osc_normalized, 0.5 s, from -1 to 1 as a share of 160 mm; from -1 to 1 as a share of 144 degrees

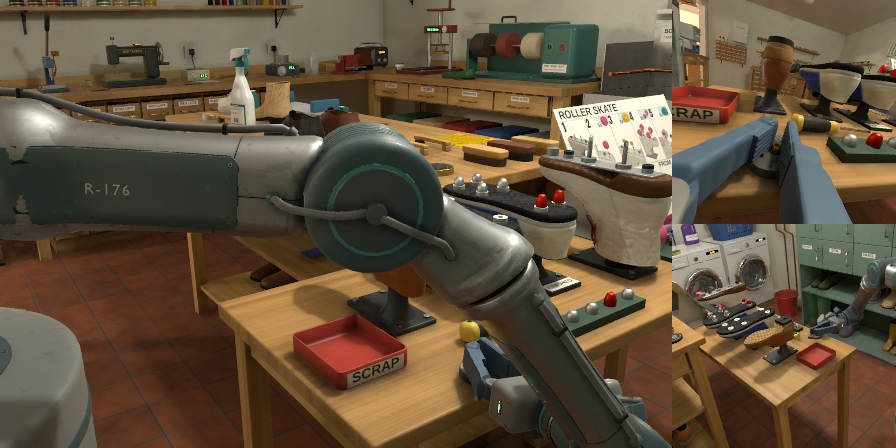R 566 -335 27, 60 80 -3, 80 -60 -10, 10. Camera -144 -575 447, 79 53 -31, 55 -84 -3

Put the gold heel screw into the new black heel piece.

[0.016, 0.035, 0.166, 0.000, 0.000, 0.000, 0.84]
